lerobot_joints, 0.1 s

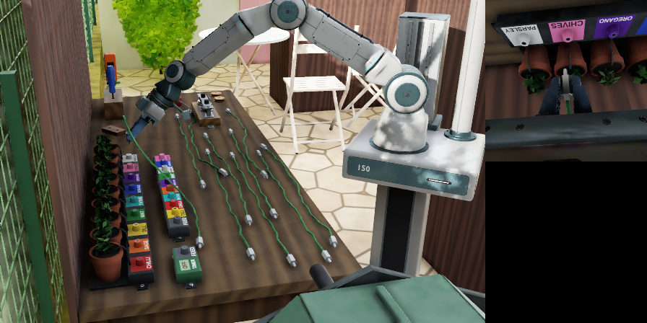R joints 72 52 3 76 39 16 -54, 360 -704 128, 41 -52 -75, 79 62 0, 15. Torso joints 563. Base. Camera 1598 255 699, -83 -40 -39, -44 90 0
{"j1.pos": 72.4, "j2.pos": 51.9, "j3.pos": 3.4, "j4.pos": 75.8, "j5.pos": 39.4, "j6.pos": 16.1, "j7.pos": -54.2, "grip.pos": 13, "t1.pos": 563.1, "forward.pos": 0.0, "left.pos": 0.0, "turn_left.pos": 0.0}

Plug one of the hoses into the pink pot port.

{"j1.pos": 74.5, "j2.pos": 54.2, "j3.pos": 6.9, "j4.pos": 75.9, "j5.pos": 40.1, "j6.pos": 12.1, "j7.pos": -56.8, "grip.pos": 0, "t1.pos": 563.2, "forward.pos": 0.0, "left.pos": 0.0, "turn_left.pos": 0.0}
